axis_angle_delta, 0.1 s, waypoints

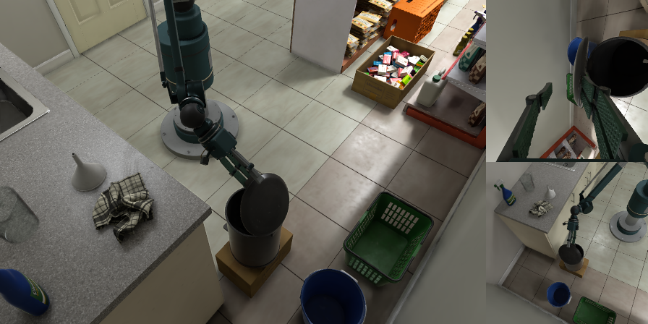R 296 -1021 813, 61 -41 -68, -46 51 -72, 70. Camera 249 -1735 1837, 2 61 -79, 100 -7 -3

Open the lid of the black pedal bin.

position: 3.4 -3.5 2.2; rotation: -0.68 -0.63 -0.36 1.3
